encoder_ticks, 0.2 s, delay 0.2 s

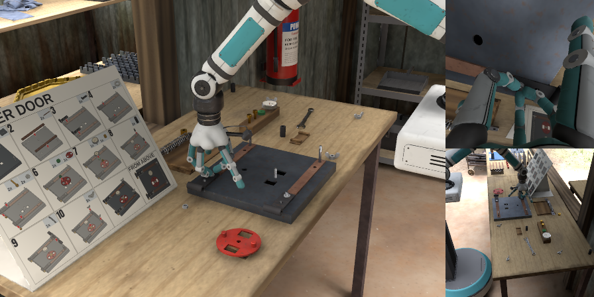R joints -14 53 87 0 40 -41, 641 146 43, 0 0 -100, 57 82 0, 9, tips 0 -12 133, 108 -35 133, 7 9 133, -7 10 133, -107 -35 134. Torso joints 788. Base. Camera -25 1143 704, 48 -76 -44, -85 -52 -3
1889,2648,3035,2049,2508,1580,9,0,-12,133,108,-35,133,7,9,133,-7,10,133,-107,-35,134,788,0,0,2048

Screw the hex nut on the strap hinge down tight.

1888,2650,3032,2050,2512,2131,0,0,-10,131,106,-34,134,5,8,132,-5,8,131,-103,-34,137,788,0,0,2048
